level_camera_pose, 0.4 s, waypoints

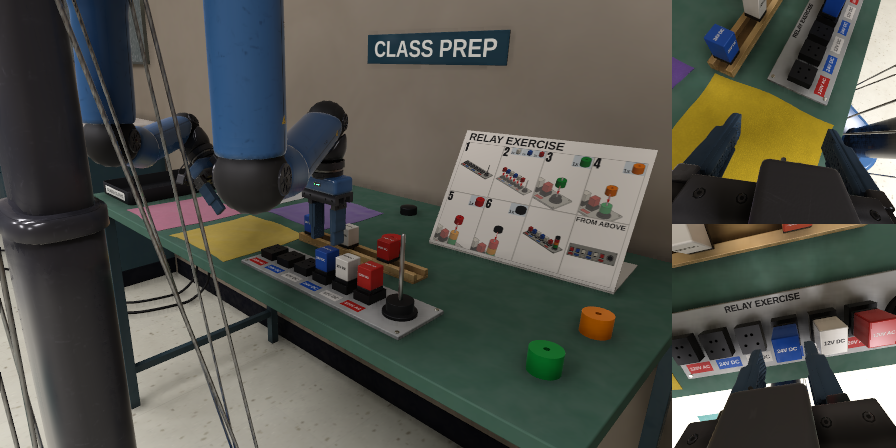R -16 334 938, 0 100 0, 70 0 -72, 46. L -242 329 1154, 58 74 -34, -51 0 -86, 94. Base. Camera 436, 0 31 95, 100 -1 0
R496583485500600500570500428046 L440582539558574466449500414094 B500500500

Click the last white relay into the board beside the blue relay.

R507584522500600500570500428046
